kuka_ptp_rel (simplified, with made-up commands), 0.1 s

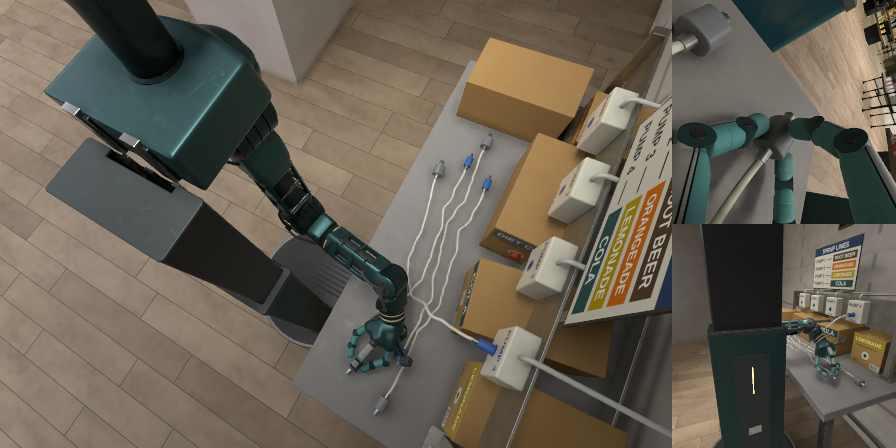R joints 100 3 91 -39 -62 145, -167 -323 50, -85 22 -49, -2 90 44, 27, tips 0 -24 152, 12 7 153, -24 14 152. Torso joints 716. Base. Camera -120 -365 1028, 23 26 -94, 50 -86 -11

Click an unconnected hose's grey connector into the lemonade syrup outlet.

PTP_REL {A1 0.04, A2 -0.06, A3 1.29, A4 0.39, A5 -0.94, A6 -0.88}
GRIP(22.8)
SET_index({index_x -1.2, index_y -0.7, index_z 0.1})
